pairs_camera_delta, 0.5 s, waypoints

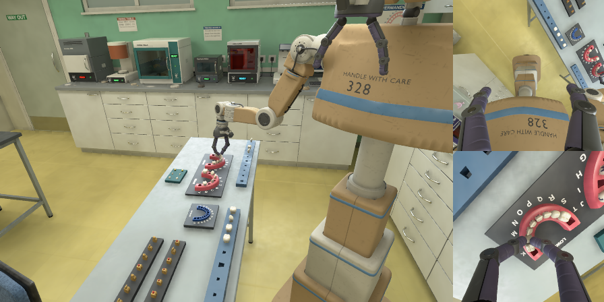R -33 9 1328, -8 91 40, -81 18 -55, 4, tips 0 -11 145, 0 10 145. L 275 -194 575, 3 88 46, -71 -30 63, 126, tips 0 75 146, 0 -74 147. Base. Camera 679, -3 -89 -46

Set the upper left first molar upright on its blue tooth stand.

R: position x=+40 y=-46 z=+18 rotation rx=+0.8 ry=+12.1 rz=+4.4 grip=+20 thumb thumb_x=+0 thumb_y=-9 thumb_z=+1 index index_x=+0 index_y=+10 index_z=+1 | L: position x=-1 y=+0 z=+1 rotation rx=+0.0 ry=+0.0 rz=-0.1 | base forward=+0 left=+0 turn_left=+0.0
